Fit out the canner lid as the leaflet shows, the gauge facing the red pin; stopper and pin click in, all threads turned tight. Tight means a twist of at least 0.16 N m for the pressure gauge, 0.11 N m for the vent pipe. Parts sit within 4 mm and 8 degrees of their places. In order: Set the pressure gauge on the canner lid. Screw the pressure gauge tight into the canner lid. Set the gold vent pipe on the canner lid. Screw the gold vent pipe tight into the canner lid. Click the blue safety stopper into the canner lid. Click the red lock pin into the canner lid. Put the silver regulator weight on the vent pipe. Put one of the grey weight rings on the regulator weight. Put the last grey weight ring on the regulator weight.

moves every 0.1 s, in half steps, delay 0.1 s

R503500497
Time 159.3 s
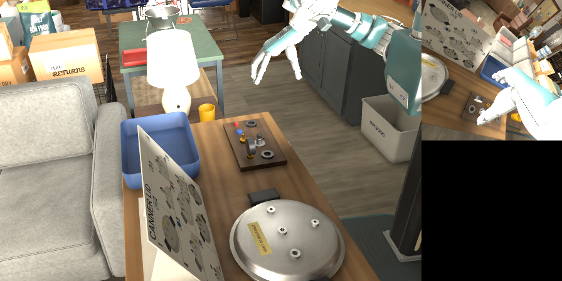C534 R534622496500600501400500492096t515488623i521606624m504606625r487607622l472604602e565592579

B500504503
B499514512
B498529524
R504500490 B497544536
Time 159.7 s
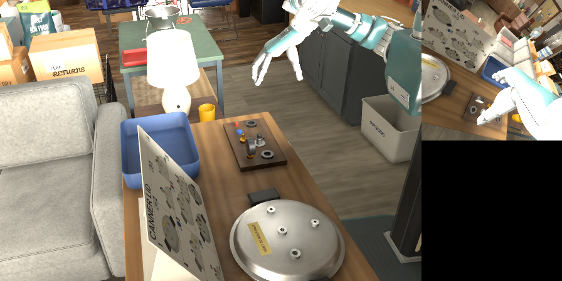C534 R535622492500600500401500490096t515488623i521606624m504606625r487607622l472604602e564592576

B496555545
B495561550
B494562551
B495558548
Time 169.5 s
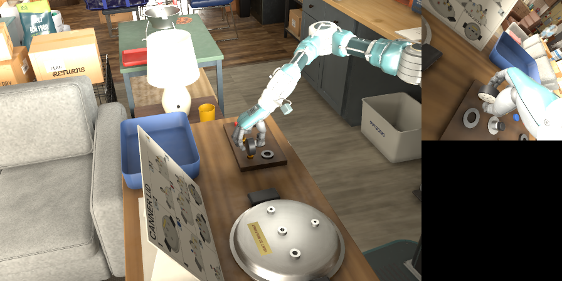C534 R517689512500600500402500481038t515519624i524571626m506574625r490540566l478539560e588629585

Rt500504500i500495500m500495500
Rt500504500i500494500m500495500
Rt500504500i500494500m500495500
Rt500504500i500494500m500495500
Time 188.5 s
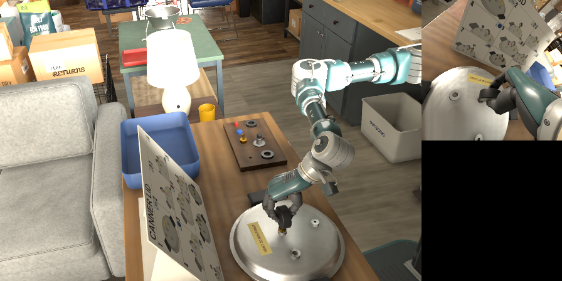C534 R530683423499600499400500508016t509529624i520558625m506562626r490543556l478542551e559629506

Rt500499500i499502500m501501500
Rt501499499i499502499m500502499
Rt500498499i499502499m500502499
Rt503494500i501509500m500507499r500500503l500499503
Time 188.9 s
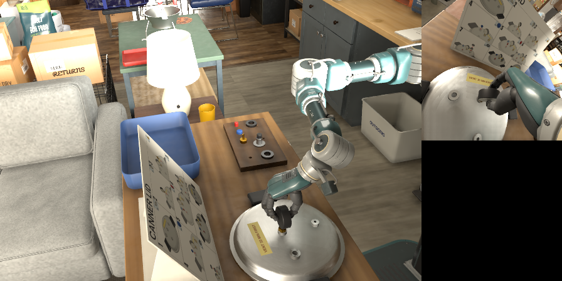C534 R529682424500600500400500509022t509526623i519561624m507565626r490543556l478542551e559628506

R503498500t504491500i502515501m500511499r500499504
R503486497t505489501i502517501m500513500r500498507l501498506
R503470497t503493501i502511501m499508500l500499504e501476499
R503450497t502496501i503505500r500501503l500500503e501466499
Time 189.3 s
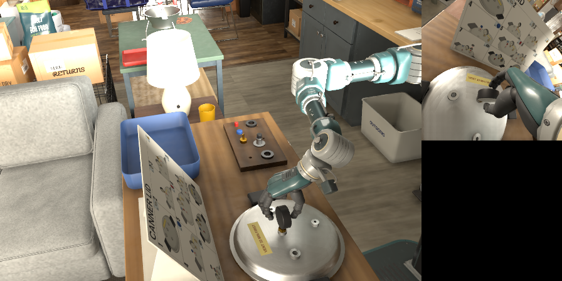C534 R529680424500600500400500509048t514515624i521578625m507578626r490541563l478540556e559627506

R503438500t501499500r500500502l500500502e503462497
R503444500t501500500r500500502
R503462500
R503480500l501500501
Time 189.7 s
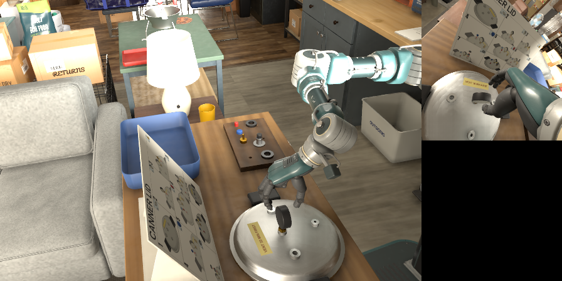C534 R530670424500600500400500509050t515514624i523579625m506579626r490541565l478540558e560621506

Rr500499501
hold
Rl500499501
hold
Ri500502501m500499499
Rt500494501i499508502m499490495
Rt500485501i495517501m499474480
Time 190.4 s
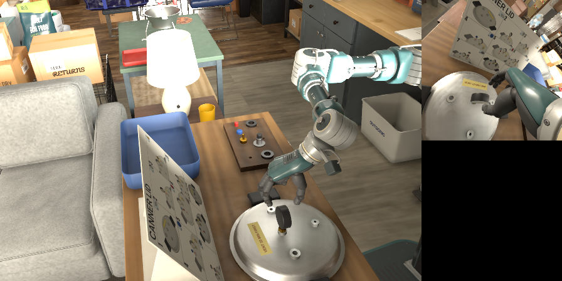C534 R530669424500600500400500509050t515514625i523579625m506579625r490540566l479539560e560620506

Rt500478499i494522498m500468462
Rt501480498i494517497m501477458
Ri496509497m501491471
Rm501499488
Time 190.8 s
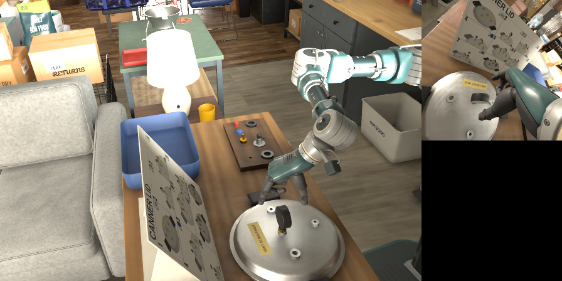C534 R530669424500600500400500509066t515493624i517603625m506545588r490540566l479539560e560620506

Rm500500495
hold
Rt500506501i500499500
R503486500t500512501i500493500
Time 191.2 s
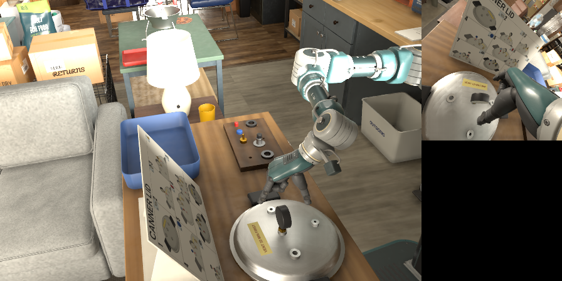C534 R530669424500600500400500509068t516489623i515600625m506544574r490540566l479539560e560620506

R501470501t500516501i500490500
R499460526500498500500t500513500i500492499
R495466560500494500500t500513500i500491499
R488484591500490500500t499507500i499488500
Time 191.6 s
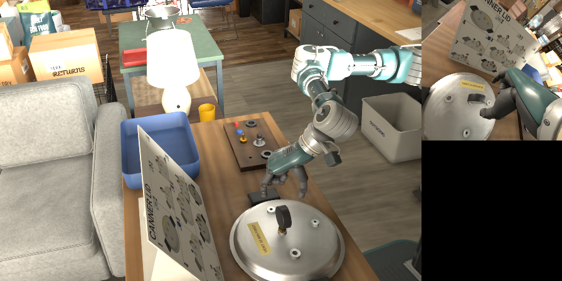C534 R529663429500600500400500507045t516507624i515589625m506544574r490540566l479539560e559618511

R487504604500488500500t500507500i500494500e496506609
R486516608500486500500t500504500i500495500e503510616
R487520607500486500500i500497500e512512616
R487522607501486499500t500506500i501491500l500500499e520516612
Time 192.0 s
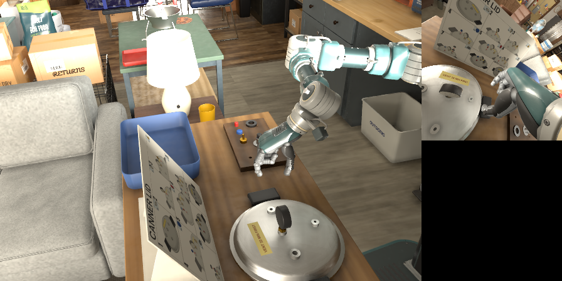C534 R526664448500600499400500499034t515513624i515581625m506544574r490540566l479539560e559618529

R487520607501488499500t500499500i500499500l500501500e529516615
R487518607501488501500t499500500i500501500
R487518607501488501500t500499500
R487518607500486500500
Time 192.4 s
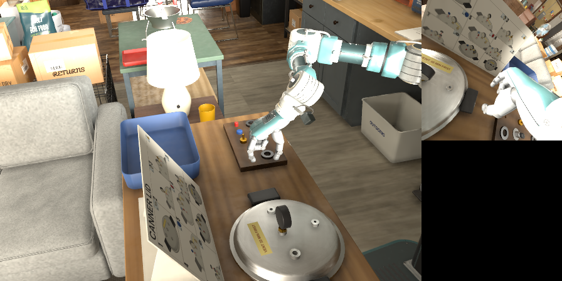C534 R523669469500600500400500490032t515514624i515578625m506544574r490540566l478539560e564622551

R486518608500486500500l500499500
R489520608500486500500e563510594
R487520607500488500500
R487518607500488500500
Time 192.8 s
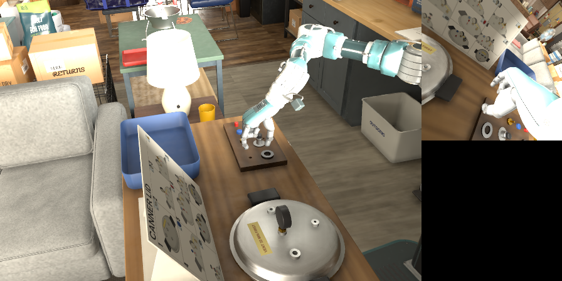C534 R519673494500600500402500480032t515515624i515579625m506544574r490540566l478539560e578625575

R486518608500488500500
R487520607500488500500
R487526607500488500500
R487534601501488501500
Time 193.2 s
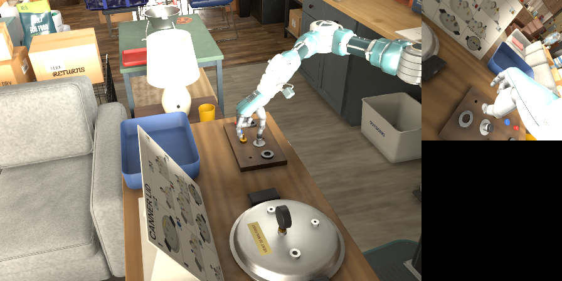C534 R516677513500600500404500473032t515515624i515579625m506544574r490540566l478539560e588628585

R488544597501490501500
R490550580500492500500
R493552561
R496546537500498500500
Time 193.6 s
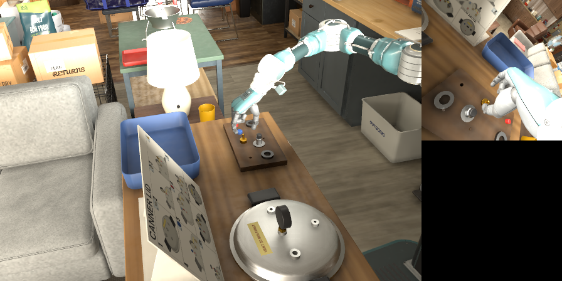C534 R513687532500600500406500466032t515515624i515579625m506544574r490540566l478539560e599630594

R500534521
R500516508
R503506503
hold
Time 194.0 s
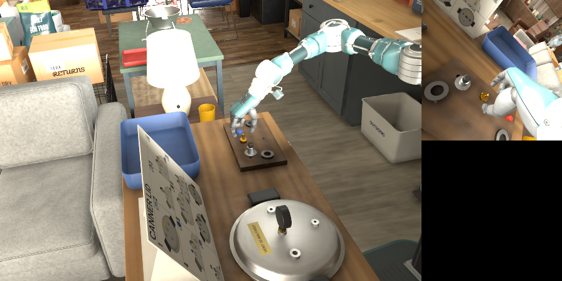C534 R512692535500600500406500466032t515515624i515579625m506544574r490540566l478539560e600631594

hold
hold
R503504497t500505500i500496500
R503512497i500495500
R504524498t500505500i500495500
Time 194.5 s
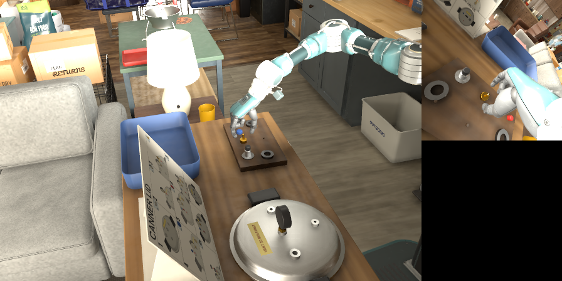C534 R512693535500600500406500466027t515518624i515576625m506544574r490540566l478539560e600631594

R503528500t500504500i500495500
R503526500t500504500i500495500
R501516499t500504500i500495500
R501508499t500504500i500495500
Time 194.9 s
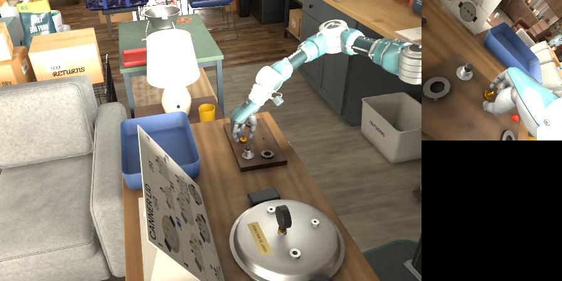C534 R512698535500600500406500466019t515523624i515570625m506544574r490540566l478539560e599632594

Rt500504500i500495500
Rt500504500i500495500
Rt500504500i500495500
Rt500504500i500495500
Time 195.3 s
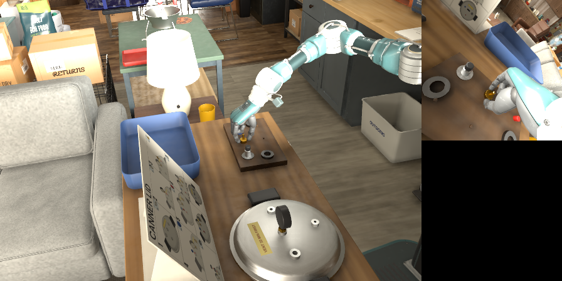C534 R512699535500600500406500466013t515526624i516565626m506544574r490540566l478539560e599632594

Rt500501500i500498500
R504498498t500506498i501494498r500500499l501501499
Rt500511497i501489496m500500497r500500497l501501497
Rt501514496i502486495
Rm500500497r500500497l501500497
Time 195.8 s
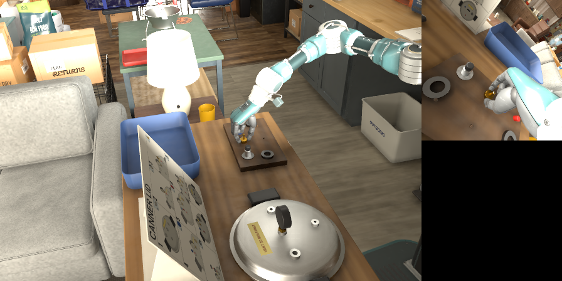C534 R512699535500600500406500466010t515528624i516564625m506544573r490540565l479539558e599632594

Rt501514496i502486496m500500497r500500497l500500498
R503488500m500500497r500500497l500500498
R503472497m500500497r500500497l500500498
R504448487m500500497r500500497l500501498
